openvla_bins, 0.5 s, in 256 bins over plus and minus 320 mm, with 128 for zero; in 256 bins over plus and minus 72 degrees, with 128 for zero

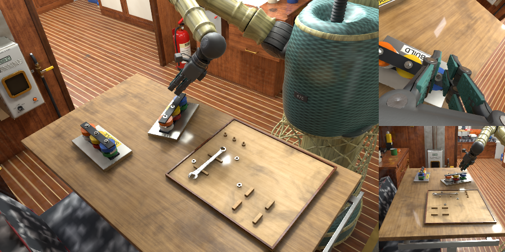R -49 -148 1245, -56 53 64, 22 -65 73, 14. Camera 1653, -9 -76 -64

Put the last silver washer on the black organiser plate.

128 131 131 128 128 128 27
